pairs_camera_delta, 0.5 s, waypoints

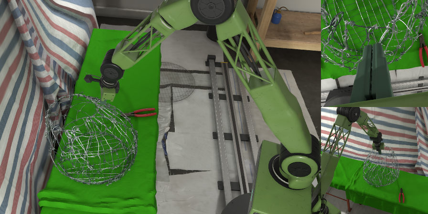R -242 -15 1501, -30 58 76, -14 -81 57, 0. Camera 1408, 8 -71 -70

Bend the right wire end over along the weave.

position x=-13 y=-23 z=+28 rotation rx=+6.5 ry=-12.1 rz=-14.5
